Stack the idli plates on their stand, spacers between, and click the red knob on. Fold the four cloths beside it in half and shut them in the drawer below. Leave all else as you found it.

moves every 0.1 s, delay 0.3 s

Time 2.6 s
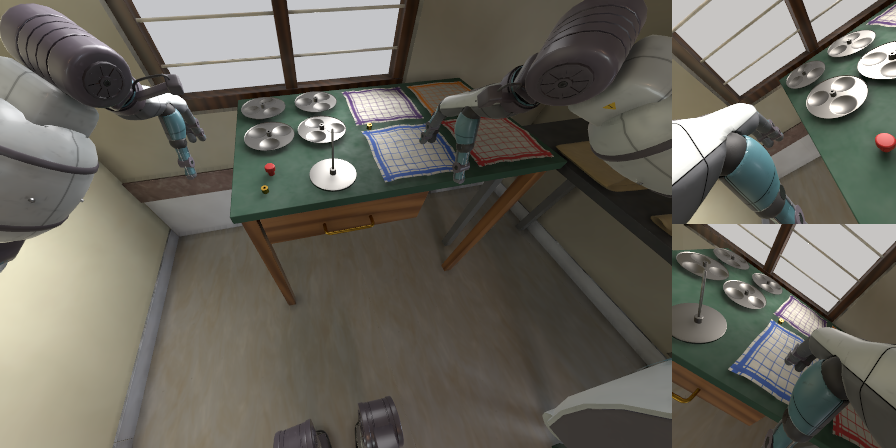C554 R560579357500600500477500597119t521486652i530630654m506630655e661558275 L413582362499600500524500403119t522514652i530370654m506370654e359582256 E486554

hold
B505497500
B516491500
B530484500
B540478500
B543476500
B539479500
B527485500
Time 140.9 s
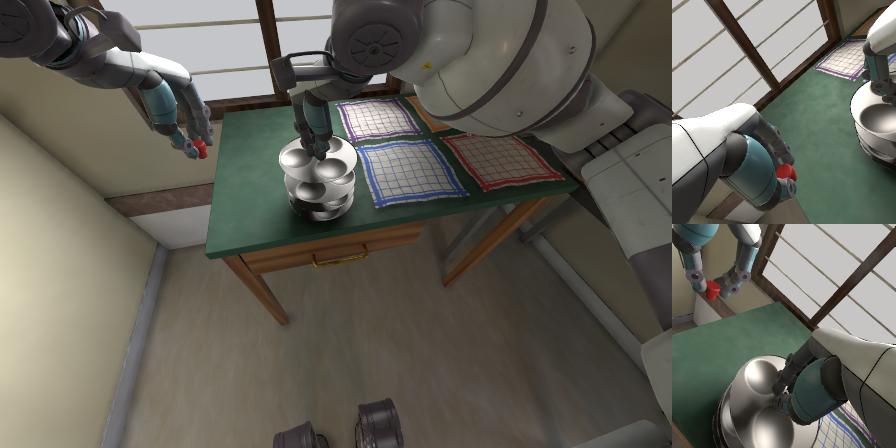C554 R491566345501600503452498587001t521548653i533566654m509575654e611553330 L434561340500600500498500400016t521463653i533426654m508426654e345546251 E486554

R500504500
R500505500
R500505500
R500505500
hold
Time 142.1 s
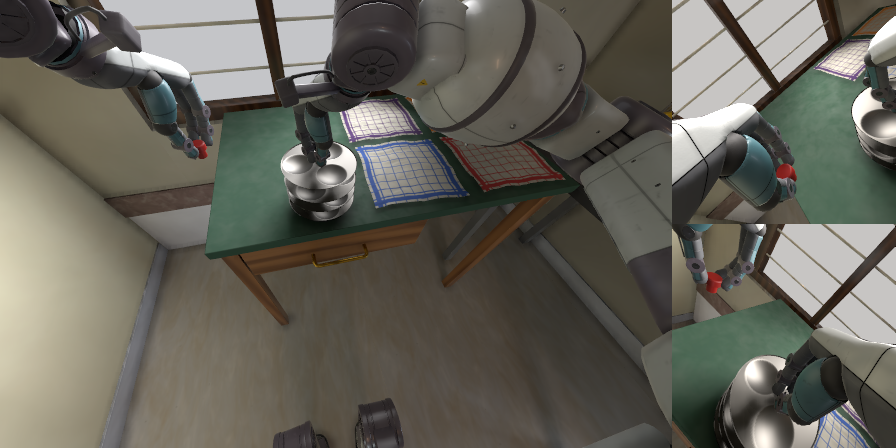C554 R491570345501600503452498587001t521548653i533566654m509575654e612555329 L434561340500600500498500400016t521463653i533426654m508426654e345546251 E486554

R500501499
R500502499
R500502500
R500502500
R500502500
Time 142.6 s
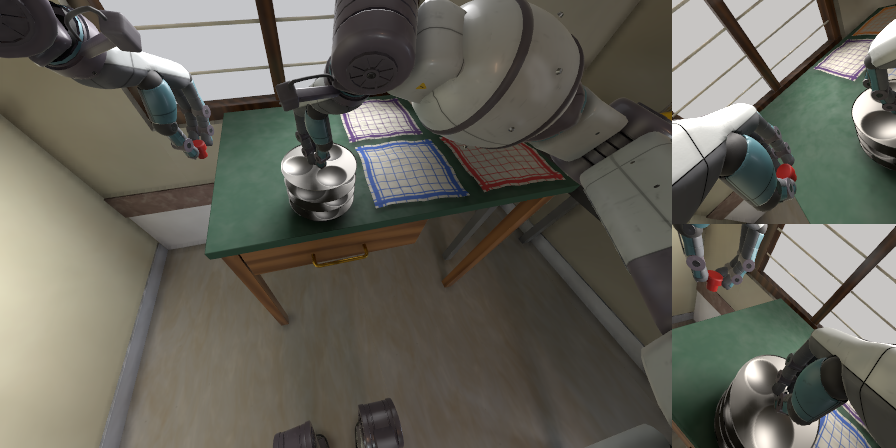C554 R491571345501600503451498587001t521548653i533566654m509575654e612555329 L434561340500600500498500400016t521463653i533426654m508426654e345546251 E486554

R500502500
hold
R500501500
R500502500
R500503500
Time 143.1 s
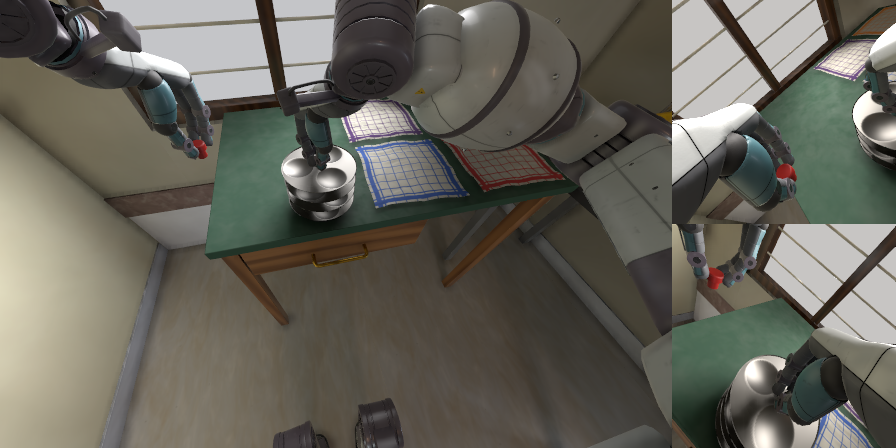C554 R491573345501600503451498587001t521548653i533566654m509575654e612556328 L434561340500600500498500400016t521463653i533426654m508426654e345546251 E486554

R500500500
hold
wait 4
Rt499514495m499486493
Rt499506498i500499500m499494497
Rt500499500i500501500m500500501
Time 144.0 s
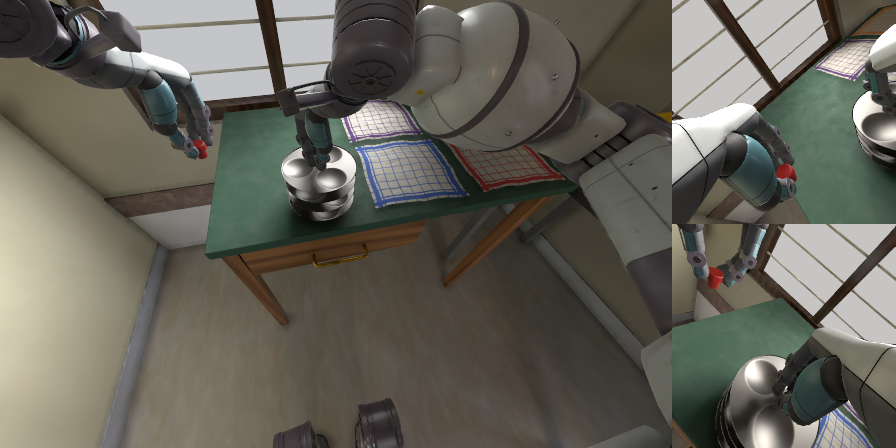C554 R491573345501600503452498587001t521548653i533566654m509575654e612556328 L434561340500600500498500400016t521463653i533426654m508426654e345546251 E486554

Rm500501500
R500500500t500499500
Ri500502500m500501499
Rt500498500i500503500m500501499
Rt500493500i500509501m501505500
Rt500487500i501515501m501510500
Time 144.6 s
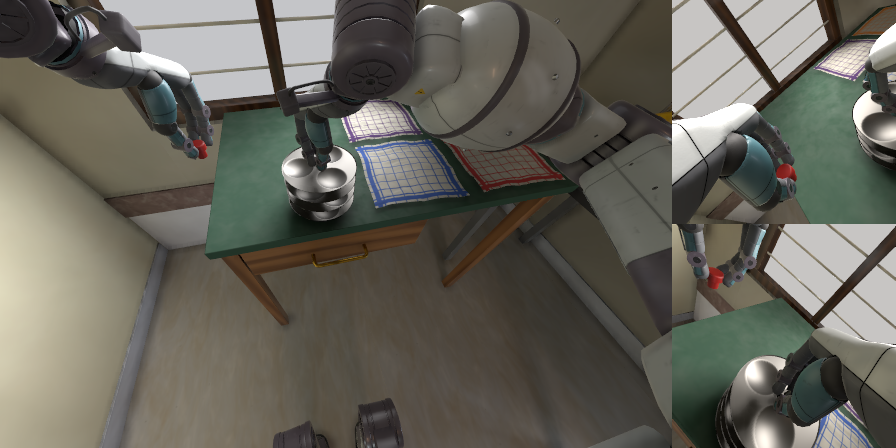C554 R491572345501600503452498587005t521547653i533566653m509577655e612556328 L434561340500600500498500400016t521463653i533426654m508426654e345546251 E486554

Rt500483500i500517500m500511500
Rt500485500i500509500m500506500
Rt500489500m499500500
Rt500499500m500497500
Rt500504500m500497500
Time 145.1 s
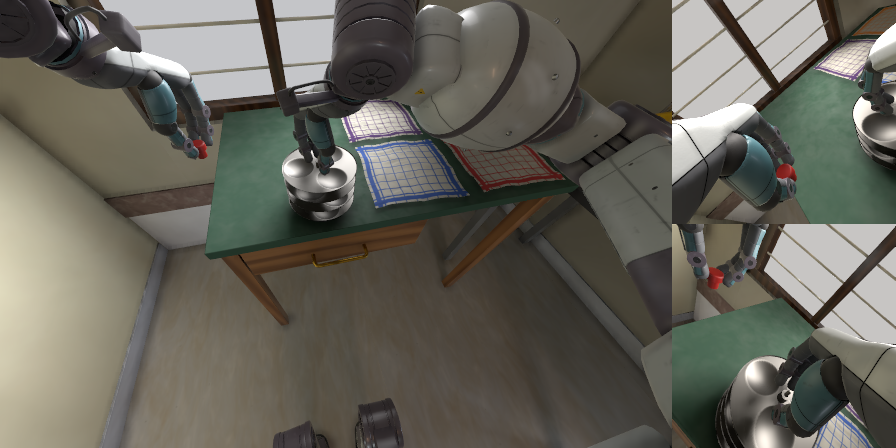C554 R491572345501600503452498587034t521532653i534584654m509588654e612556328 L434561340500600500498500400016t521463653i533426654m508426654e345546251 E486554

Rt500506500m500497500
Rt500505500
hold
hold
Rt500501501
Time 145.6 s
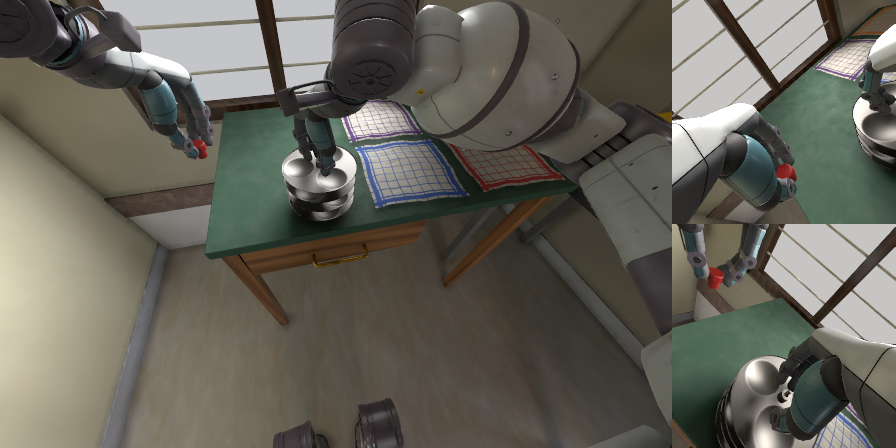C554 R491572345501600503451498587034t521530653i534585654m509585654e612556328 L434561340500600500498500400016t521463653i533426654m508426654e345546251 E486554

hold
Rt500500501
hold
R500500500
R500496500t500499500
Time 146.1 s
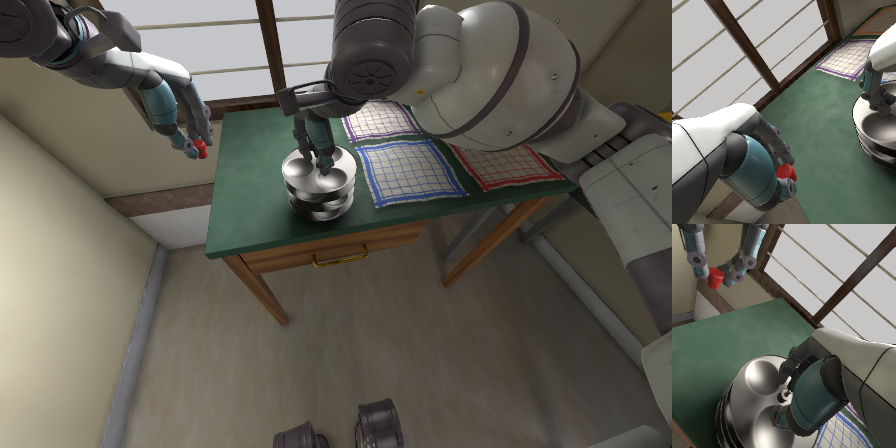C554 R491572345501600503452498587031t521533654i534585654m509584654e612556328 L434561340500600500498500400016t521463653i533426654m508426654e345546251 E486554

R500491500
R500483500
R501476500
R507475502
R516479504
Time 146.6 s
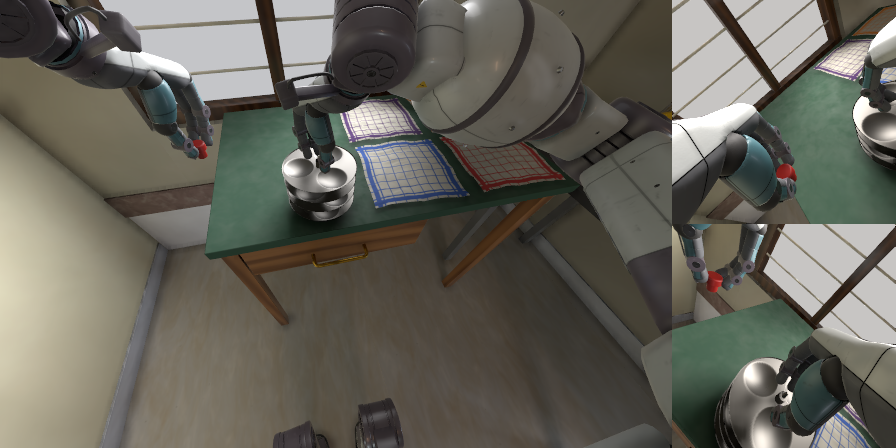C554 R491570345501600503452498587032t521532654i534585654m509584654e611555329 L434561340500600500498500400016t521463653i533426654m508426654e345546251 E486554

R524487506
R529496507499501500500
R531501508 L505500500
R531501508 L510500501
R531501508 L517500502
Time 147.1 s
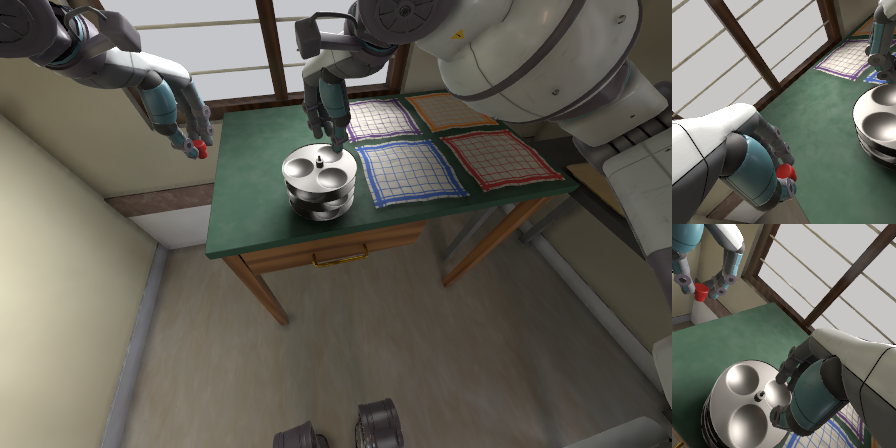C554 R498560346501600503452498587032t521532654i534585654m509584654e616549327 L434561340500600500498500400016t521463653i533426654m508426654e345546251 E486554

R531502508499500500500 L523500502
R531502508 L529501502
R531501508 L531501503
R531502508500500501500 L532501503e518498528
R531502508 L531501503e518497527
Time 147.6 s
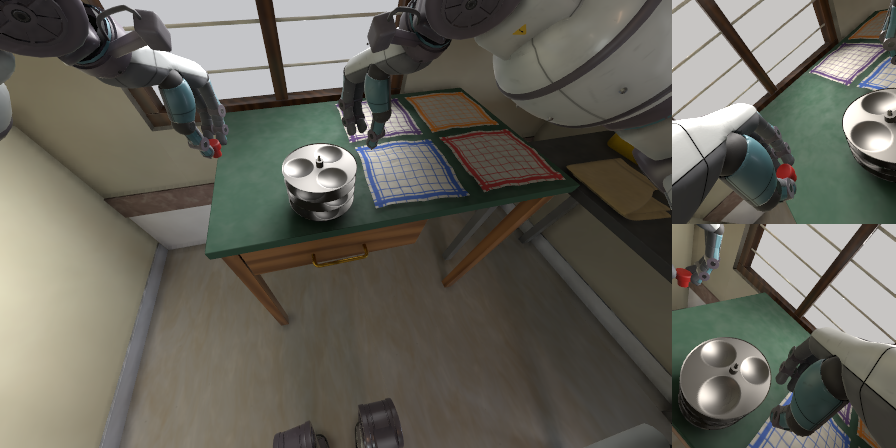C554 R515560351501600501452500588032t521532654i534585654m509584654e632549316 L442561341500600500498500400016t521463653i533426654m508426654e348546257 E486554

R531501508499500500500 L531500502e520498527
R530502507499500500500 L531500502e520499526
R527501507 L531500503
R523501506 L532501503
R517501504 L532502503t502481495i498512496
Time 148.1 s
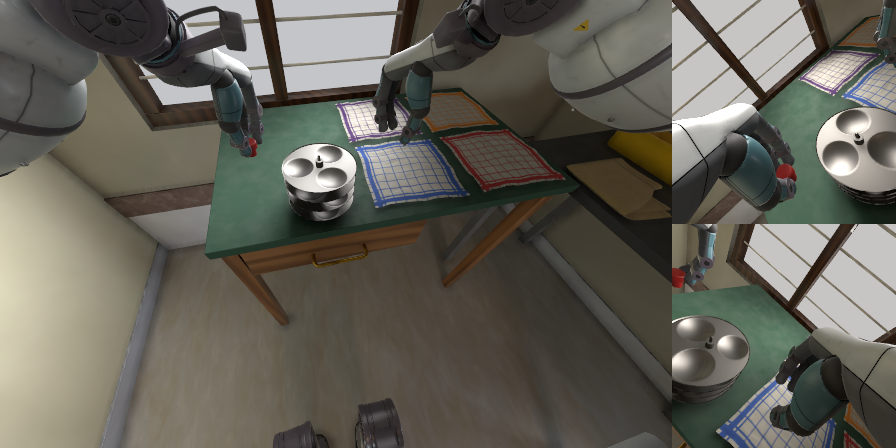C554 R532561355501600500452500588032t521532654i534585654m509584654e647547302 L459561342500600500498500400016t521463653i533426654m508426654e358546272 E486554

R512501503 L531501503
R506501502 L531500502e523496523
L531500502
L528501502
L523501502
